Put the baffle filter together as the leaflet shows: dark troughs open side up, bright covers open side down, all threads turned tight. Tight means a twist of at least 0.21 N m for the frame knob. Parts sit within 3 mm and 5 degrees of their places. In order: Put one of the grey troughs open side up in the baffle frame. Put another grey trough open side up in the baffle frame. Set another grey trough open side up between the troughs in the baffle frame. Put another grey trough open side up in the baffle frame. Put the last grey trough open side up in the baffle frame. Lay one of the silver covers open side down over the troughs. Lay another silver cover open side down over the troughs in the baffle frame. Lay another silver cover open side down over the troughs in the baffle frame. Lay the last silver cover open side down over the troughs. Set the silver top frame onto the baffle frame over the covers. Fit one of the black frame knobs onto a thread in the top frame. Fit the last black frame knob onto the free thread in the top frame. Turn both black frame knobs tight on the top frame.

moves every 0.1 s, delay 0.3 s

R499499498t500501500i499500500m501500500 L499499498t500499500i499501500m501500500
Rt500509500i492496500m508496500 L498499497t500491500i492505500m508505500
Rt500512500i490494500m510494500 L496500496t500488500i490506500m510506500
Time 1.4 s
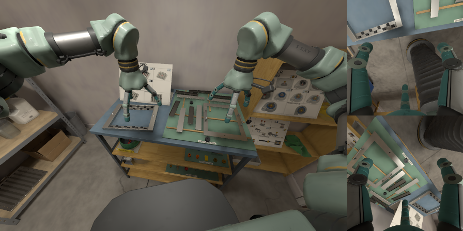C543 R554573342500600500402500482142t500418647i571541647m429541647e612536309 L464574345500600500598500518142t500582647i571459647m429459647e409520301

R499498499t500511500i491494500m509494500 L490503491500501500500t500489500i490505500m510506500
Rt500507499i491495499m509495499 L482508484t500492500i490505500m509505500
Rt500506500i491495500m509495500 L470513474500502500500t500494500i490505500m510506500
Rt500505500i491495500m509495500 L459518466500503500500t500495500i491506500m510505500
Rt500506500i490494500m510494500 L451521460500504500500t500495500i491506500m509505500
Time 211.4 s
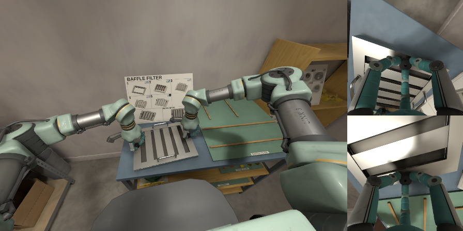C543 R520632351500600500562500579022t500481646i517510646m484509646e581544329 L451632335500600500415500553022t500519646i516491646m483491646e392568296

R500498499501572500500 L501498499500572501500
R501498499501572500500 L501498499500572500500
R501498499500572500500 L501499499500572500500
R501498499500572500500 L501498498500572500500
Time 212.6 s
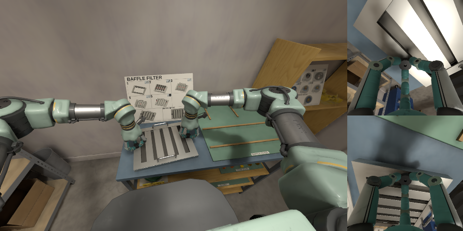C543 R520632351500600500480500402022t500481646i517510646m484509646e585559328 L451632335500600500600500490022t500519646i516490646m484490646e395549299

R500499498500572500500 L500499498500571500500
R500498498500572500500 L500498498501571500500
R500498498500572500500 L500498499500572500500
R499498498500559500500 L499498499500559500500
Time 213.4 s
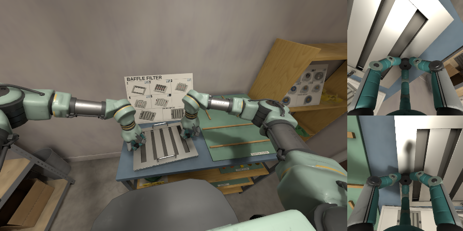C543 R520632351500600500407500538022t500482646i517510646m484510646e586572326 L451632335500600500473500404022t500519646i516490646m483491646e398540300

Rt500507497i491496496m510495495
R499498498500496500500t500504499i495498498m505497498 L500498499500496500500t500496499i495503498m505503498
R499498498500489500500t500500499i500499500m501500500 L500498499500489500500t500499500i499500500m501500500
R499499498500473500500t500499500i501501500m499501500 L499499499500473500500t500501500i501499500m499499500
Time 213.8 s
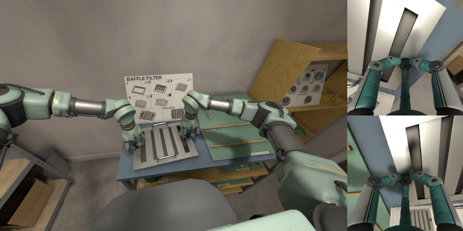C543 R520632351500600500413500549022t500481646i517510646m484510646e586573326 L450632335500600500462500408022t500519646i516491646m483491646e398540301

R499499499500454500500t500497500i503501500m498502500 L499499498500454500500t500502500i502498500m498499500
R500499499500439500500t500497500i504502500m498503500 L499499498500439500500t500504499i503498499m496499499
R500498499500432500500t500497500 L500499498500432500500m497499500
R501498499500430500500t500498500m498501500 L500499499501431500500t500502500i502499500
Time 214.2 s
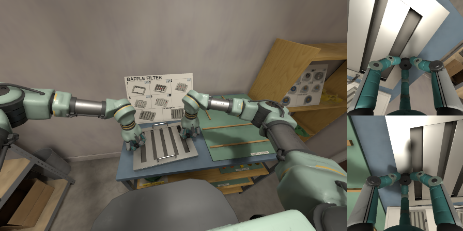C543 R520632351500600500407500536025t500480646i517511646m482509647e586571326 L451632335500600500475500403025t500520647i518490647m483489646e398541301

R500499499500430500500t500498500 L500499499500430500500
R500499499500430499500 L500499499500430500500t500501500i501499500m499499500
R500499499500430499500 L500498499500430500500t500501500i501499500
R500498499500430500500 L500499498500430500500
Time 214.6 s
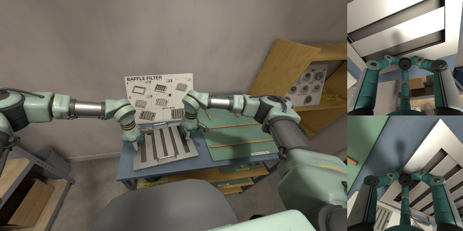C543 R520632351500600500409500459032t500477646i521512646m480512647e586566327 L451632335500600500551500414031t500524646i520488646m480488646e396544300

R500498499500430500500 L500499499500430500500
R500498499500430500500 L500499499500430500500e495520498
R500499498500430500500 L500498499501430500500
R500499498500430500500 L500499498500430500500
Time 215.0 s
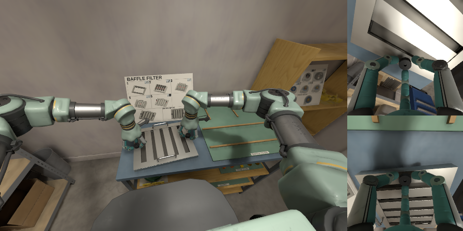C543 R520632351500600500473500404033t500475646i521513647m479512647e585560328 L451632335500600500599500483033t500525646i521487646m479488646e395548299

R500498499500430500500 L500499498500430500500
R500498499500430500500 L500499499500430500500
R500498499500430500500 L500499499500430500500
R500499499500430500500 L500499499500430500500
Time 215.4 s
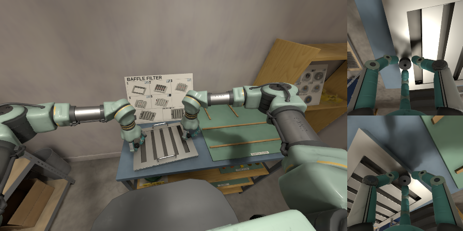C543 R520632351500600500547500412033t500475646i521513647m479512647e584554328 L451632335500600500583500556034t500525646i521487646m479488646e393555298

R500499499500430500500 L500499499500430500500
R500499499500430500500 L500498499500430500500
R500499499500430500500 L500499499500430500500
R500498499500429500500 L500499499500430500500
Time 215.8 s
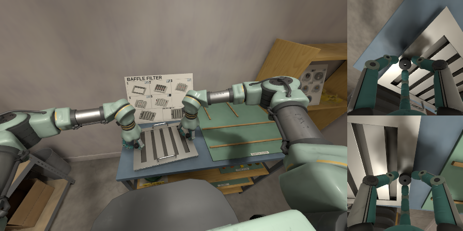C543 R520632351500600500599500490033t500475646i521513647m479512647e583550329 L451632335500600500500500600034t500525646i521487646m479488646e392561297

R500498498500429500500 L500499499500430500500
R500498499500430500500 L500499499500430500500
R500499499500430500500 L500499498500430500500
R500499499500430500500 L500499498500430500500
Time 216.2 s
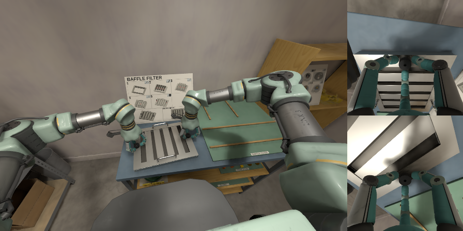C543 R520632352500600500579500561033t500475646i521513647m479512647e581546329 L451632335500600500431500572034t500525646i521487646m479488646e392568296

R500499499500430500500 L500499499500430500500
R500499499500443499500 L500499499500443500500
R500498499500466500500 L500499499500466500500
hold
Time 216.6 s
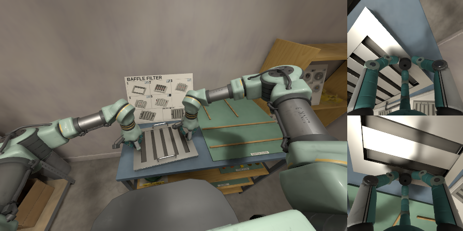C543 R520632352500600500493500600033t500475646i521513647m479512647e580542329 L450632335500600500402500482034t500525646i521487646m479488646e392575295

hold
L501498499
hold
hold
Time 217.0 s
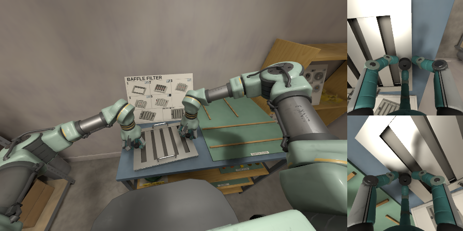C543 R520632352500600500445500583033t500475646i521513647m479512647e579540329 L450632335500600500423500436034t500525646i521487646m479487646e393579294

Rt500504500i497498500m504497500 L500499499t500497500i497502500m503502500
Ri496497500m505497500 Lt500496500
Rt500505500i496497500m505497499 Lt500496500i497502500m503502500
Rt500505500i496497500m506497499 Lt500496500i497502500m503502500
Rt500504500i498499500m501500499 Lt500496500i497502500m503502500
